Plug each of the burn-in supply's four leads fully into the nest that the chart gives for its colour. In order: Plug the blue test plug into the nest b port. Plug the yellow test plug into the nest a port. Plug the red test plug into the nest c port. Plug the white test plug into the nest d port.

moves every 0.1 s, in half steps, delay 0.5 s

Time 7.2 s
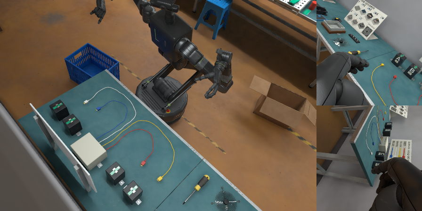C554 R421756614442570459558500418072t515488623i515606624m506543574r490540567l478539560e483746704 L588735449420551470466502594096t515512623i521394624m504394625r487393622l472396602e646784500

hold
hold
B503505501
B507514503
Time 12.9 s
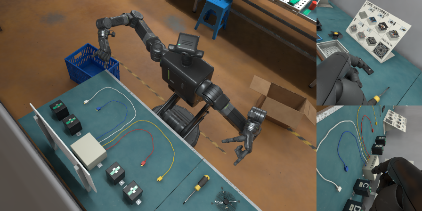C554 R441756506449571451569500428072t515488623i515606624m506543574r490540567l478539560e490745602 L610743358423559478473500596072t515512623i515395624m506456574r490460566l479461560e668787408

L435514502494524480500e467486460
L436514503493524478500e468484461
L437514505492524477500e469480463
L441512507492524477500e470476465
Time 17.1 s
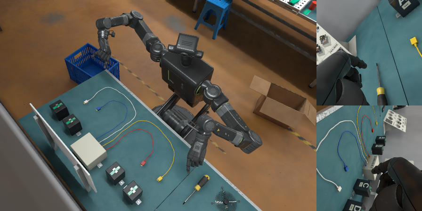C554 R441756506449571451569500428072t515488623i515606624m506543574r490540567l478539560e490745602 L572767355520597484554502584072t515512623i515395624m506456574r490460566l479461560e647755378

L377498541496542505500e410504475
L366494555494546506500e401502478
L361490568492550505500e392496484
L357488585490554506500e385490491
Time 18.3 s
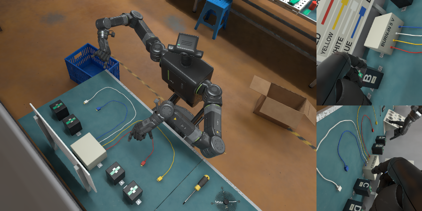C554 R440756506449571451569500428072t515488623i515606624m506543574r490540567l478539560e490745602 L501764390492594466599512511072t515512623i515395624m506456574r490460566l479461560e590752370

L444502643474546505500e415464564
L456506635476542503500e427470561
L466506621477538505500e437472562
L475510606479534504500e447478558
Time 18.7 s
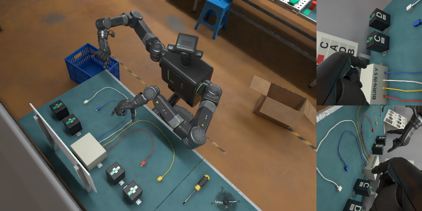C554 R440756506449571451569500428072t515488623i515606624m506543574r490540567l478539560e490745602 L479761420475586456595513471072t515512623i515395624m506456574r490460566l479461560e567744380

L486510590483528504500e459480550
L492510572487522501500e468484542
L494506554489516502500
L498504534492512503500
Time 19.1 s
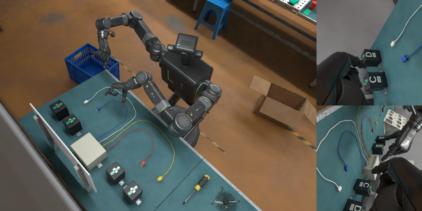C554 R440756506449571451569500428072t515488623i515606624m506543574r490540567l478539560e490745602 L468762447460578452582507443072t515512623i515395624m506456574r490460566l479461560e552737393

L501500516
hold
hold
hold
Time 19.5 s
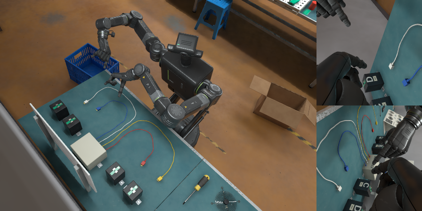C554 R440756506449571451569500428072t515488623i515606624m506543574r490540567l478539560e490745602 L464765463451572451571500430072t515512623i515395624m506456574r490460566l479461560e545734401

L503498501
hold
hold
L506496501
hold
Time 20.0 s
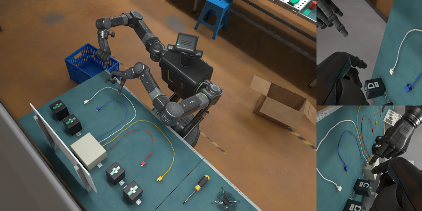C554 R440756506449571451569500428072t515488623i515606624m506543574r490540567l478539560e490745602 L464765465449571451569500428072t515512623i515395624m506456574r490460566l479461560e544734402

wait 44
L495510496t500498501i500506502e500488504
L483526492t500493502i500513502e500486504
L471546485t500488501i500516501e494504506
L462558482t500487501i500511500
L459562481i500510500
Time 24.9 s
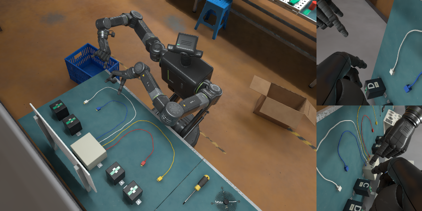C554 R440756506449571451569500428072t515488623i515606624m506543574r490540567l478539560e490745602 L464765465449571451569500428072t515512623i515395624m506456574r490460566l479461560e544734402

L462560482i500511500e484556505
L470548486t500496499i500511500
L478536488t500492499i500511499
L488518493t500491500i500506500
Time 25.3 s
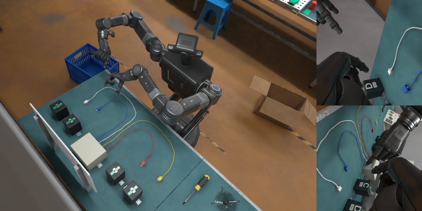C554 R440756506449571451569500428072t515488623i515606624m506543574r490540567l478539560e490745602 L460772463449571451569500428055t515503625i515410626m506456574r490460566l479461560e543735403

Lt500490500i500505500
Lt500489500i500504500
L503498501500498500500t500490500
L502498499t500498499i500505499
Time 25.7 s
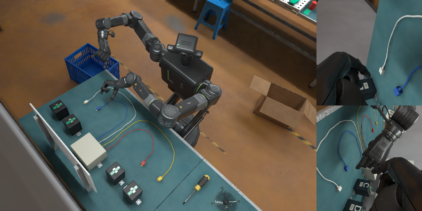C554 R440756506449571451569500428072t515488623i515606624m506543574r490540567l478539560e490745602 L452783460449571451569500428040t515494625i515423626m506456574r490460566l479461560e541744404

Lt501487497i502516496m500500498r500499498l500499498
L500504496500502500500t500499500i500500501m499500500r500499500l500500499
L492516488500504500500t501489498i501507498m500500499r500500499l500500499
L486532478500504500500t499502501i499492501m500500501r500500501l500500501
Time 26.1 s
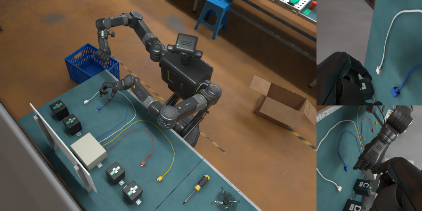C554 R440756506449571451569500428072t515488623i515606624m506543574r490540567l478539560e490745602 L451785459449571451569500428023t515481625i515430625m506456574r490460566l479461560e541745404

L478544474500504500500m500500501e502548496
L479548475500504500500i499492502e502560496
L485542481501504502500l501500500
L490530488499504503500t500501500
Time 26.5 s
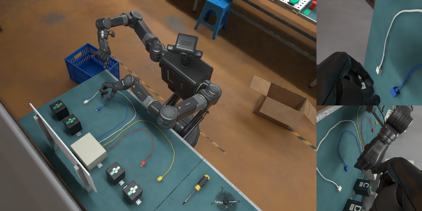C554 R440756506449571451569500428072t515488623i515606624m506543574r490540567l478539560e490745602 L450786459449571451569500428012t516474624i516437625m506456573r490460565l478461559e541746403

L494520490498504501500
L496516493
L498512494
L498508497
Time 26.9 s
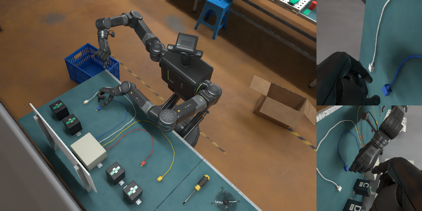C554 R440756506449571451569500428072t515488623i515606624m506543574r490540567l478539560e490745602 L446795454448571453567500426016t515474624i515431625m506456574r490460566l478461560e542755402

hold
L503498501
hold
hold
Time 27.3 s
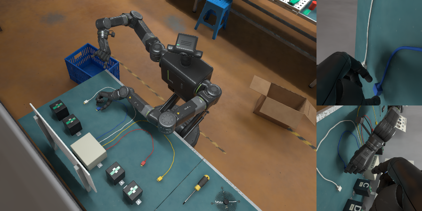C554 R440756506449571451569500428072t515488623i515606624m506543574r490540567l478539560e490745602 L444800452447571453566499425016t515475624i515431626m506456574r490460566l479461559e542758402

hold
hold
L503498501t500496500i500506500
hold
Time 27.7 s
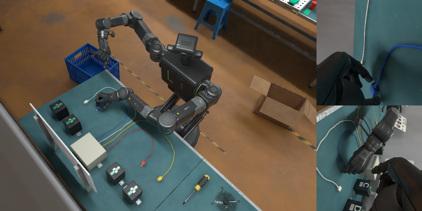C554 R440756506449571451569500428072t515488623i515606624m506543574r490540567l478539560e490745602 L444801452447571453566500425016t515475624i515431626m506456574r490460566l479461559e542758402

L504500502t500496500i500506499
Lt500496500i500506499
L503498501i500505500
Lt500497500
Li500502499
Lt500492498i501507497m500500498r500500498l500500498
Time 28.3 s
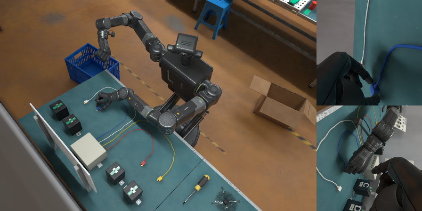C554 R440756506449571451569500428072t515488623i515606624m506543574r490540567l478539560e490745602 L444801452447571453566500425010t515471624i515437625m506456574r490460566l479461559e542758402

Lt501487496i502512495m500500497r500500497
Lt501487496m500500497r500500497l501500497
Lt501486496i502513496m500500497r500500497
Lm500500497r500500497l501499498
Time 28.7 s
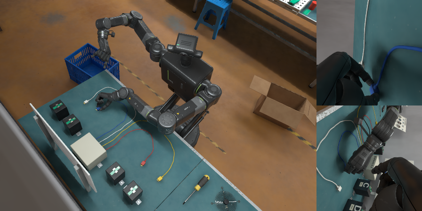C554 R440756506449571451569500428072t515488623i515606624m506543574r490540567l478539560e490745602 L444801452447571453566500425007t515470625i515439626m506456574r490460566l479461559e542758402

Lm500500497r500500497l500500498
L503490501t502486496m500500497r500500497l500500498
L503478501
L507460496m500500497r500499497l500499498
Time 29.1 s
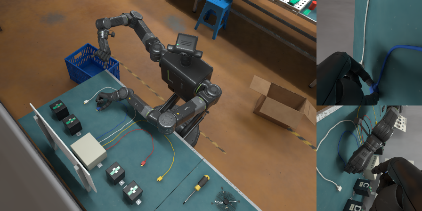C554 R440756506449571451569500428072t515488623i515606624m506543574r490540567l478539560e490745602 L444801452447571453566500425005t515468624i516440625m506456571r490460562l479461556e542758402

L516442488
L533434469m500500497l500499498
L554438447e546458446
L568450428m500499498r500499499l500499499e564464433
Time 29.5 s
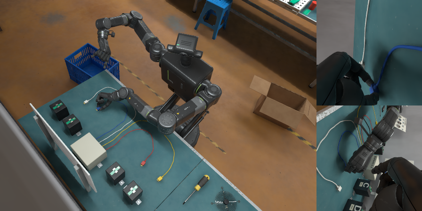C554 R440756506449571451569500428072t515488623i515606624m506543574r490540567l478539560e490745602 L444799452447571453566500425005t515468624i516441625m506456567r490460559l479460554e542757402

L577462420e574474431
L576472415502498499500e581484434
L574476412r500498499e587486439
L570482410500496500500e590490444
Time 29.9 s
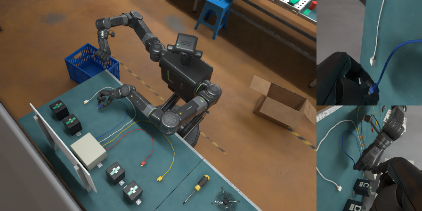C554 R440756506449571451569500428072t515488623i515606624m506543574r490540567l478539560e490745602 L450788446446570453566500424005t515468624i516440625m506456564r490459557l478459552e547750396

L569488408e595492451
L568494406
L567494405499498498500
L567498405
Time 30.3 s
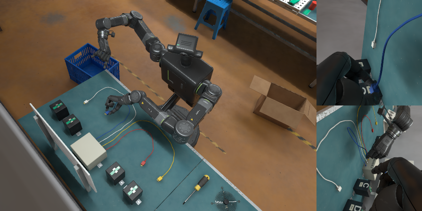C554 R440756506449571451569500428072t515488623i515606624m506543574r490540567l478539560e490745602 L464782430447571453566500425006t515468624i516440625m506455563r490458556l478458551e564746382

L563498402500498500500
L560498402500498500500
L557500399502496499500
L550500397e578498495
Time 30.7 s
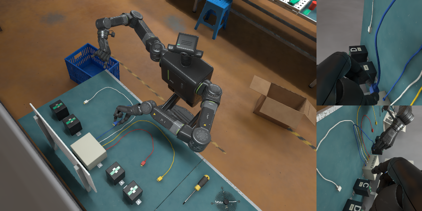C554 R440756506449571451569500428072t515488623i515606624m506543574r490540567l478539560e490745602 L478780411447570452567500426006t515468624i516440625m506455563r490457556l478458551e584745373

L541502393500498500500e565502498
L528502399500498500500e543504501
L518504413e524506501
L508502435499498498500
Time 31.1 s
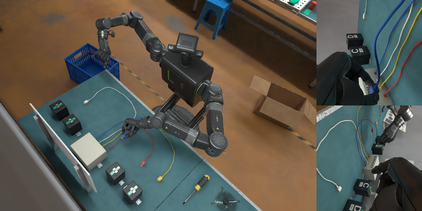C554 R440756506449571451569500428072t515488623i515606624m506543574r490540567l478539560e490745602 L490780391448571451568500427006t515468624i516440625m506455563r490457556l478458551e603746369

L505504452
L503500467
hold
hold
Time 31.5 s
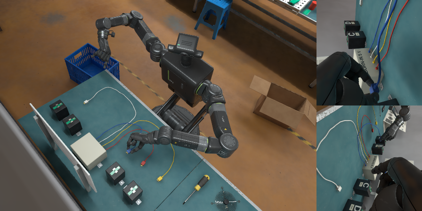C554 R440756506449571451569500428072t515488623i515606624m506543574r490540567l478539560e490745602 L496781371449571451569501428006t515468624i516440625m506455563r490457556l478458551e613747369

hold
L503498501499500503500
hold
L502506499
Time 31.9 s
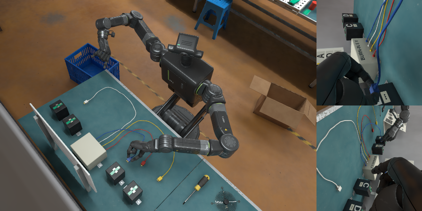C554 R440756506449571451569500428072t515488623i515606624m506543574r490540567l478539560e490745602 L496782364450571451570500428006t515468624i516440625m506455563r490457556l478458551e613748369

L496520498
L493536497
L491544494501500502500
L492540491
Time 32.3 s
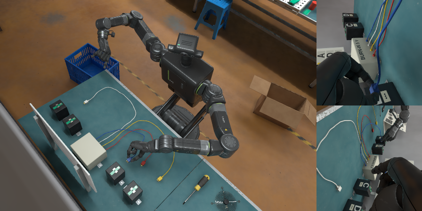C554 R440756506449571451569500428072t515488623i515606624m506543574r490540567l478539560e490745602 L496782364449571451570500428006t515468624i516440625m506455563r490457556l478458551e613748369

L488528489501500502500
L487512487
L489504486
L493498493
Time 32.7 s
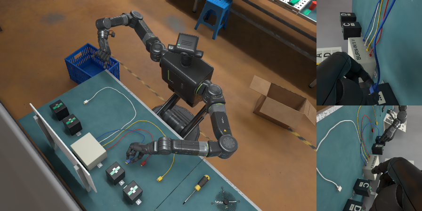C554 R440756506449571451569500428072t515488623i515606624m506543574r490540567l478539560e490745602 L495788363449571451570500428006t515468624i516440625m506455563r490457556l478458551e612751369

L498498497
L502496499
hold
hold
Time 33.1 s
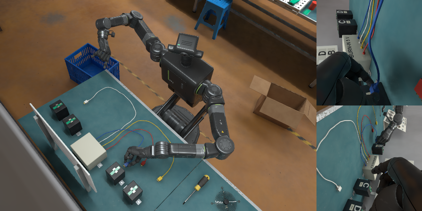C554 R440756506449571451569500428072t515488623i515606624m506543574r490540567l478539560e490745602 L492792360449571451570501428006t515468624i516440625m506455563r490457556l478458551e609754369

L498498497
L496498493502498499500
L495498492
L496496493
L497496495
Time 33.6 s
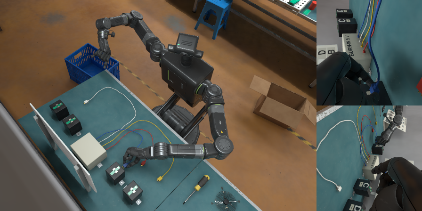C554 R440756506449571451569500428072t515488623i515606624m506543574r490540567l478539560e490745602 L491792360449570451570501428006t515468624i516440625m506455563r490457556l478458551e609754369

L498498497
L498500497
hold
L500498496
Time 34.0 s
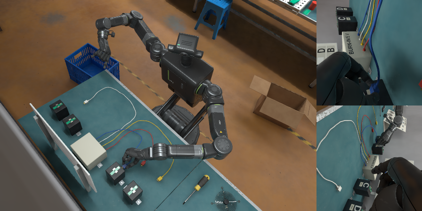C554 R440756506449571451569500428072t515488623i515606624m506543574r490540567l478539560e490745602 L490792358449571451570501429006t515468624i516440625m506455563r490457556l478458551e607754369

L498498494
L497498492
L497500492
L497500492
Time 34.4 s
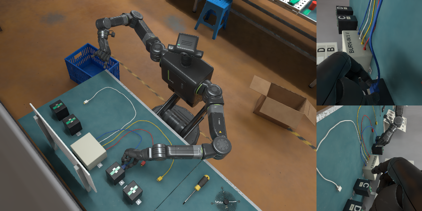C554 R440756506449571451569500428072t515488623i515606624m506543574r490540567l478539560e490745602 L489792358449571451570501429006t516468624i516440625m506455563r490457556l478458551e606754369

L497500492
L497500492e497496499
Le497496499
hold
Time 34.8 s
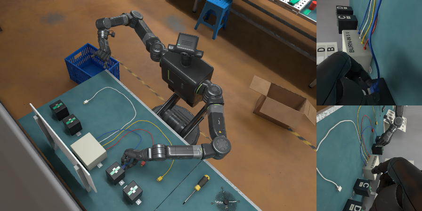C554 R441756506449571451569500428072t515488623i515606624m506543574r490540567l478539560e490745602 L489792357449571451570501429006t516468624i516440625m506455563r490457556l478458551e606754369

hold
hold
Lt500483494i503516494r499500500
L496500491498502501500t501473489i505526488m500501501r499501501
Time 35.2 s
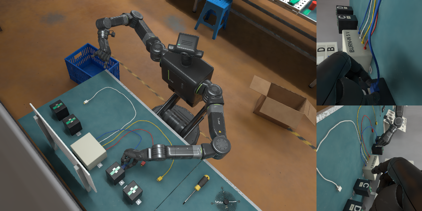C554 R441756506449571451569500428072t515488623i515606624m506543574r490540567l478539560e490745602 L489792357450571451570501429005t517468624i516440625m506455563r490457556l478458551e605754369

L496500491497504499500t502469486i506530484m500501500
L496500491497504499500i506531484
L496500491497504499500t501469486m500500499r500499500
L495502489497504499500r500499499
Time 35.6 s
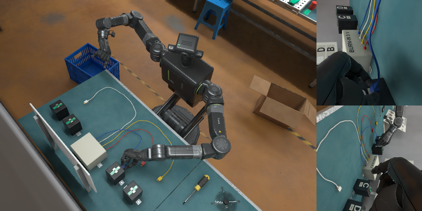C554 R441756506449571451569500428072t515488623i515606624m506543574r490540567l478539560e490745602 L489792357450571451570501429005t517468624i516440625m506455563r490457556l478458551e605754369

L495502489499504498500
L495502489499502498500
hold
L495502489498500501500
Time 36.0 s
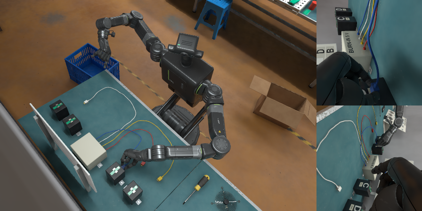C554 R441756506449571451569500428072t515488623i515606624m506543574r490540567l478539560e490745602 L489792357449571452568500427004t517467624i516441625m506455563r490457556l478458551e605754369

hold
hold
hold
L494502487497500499500
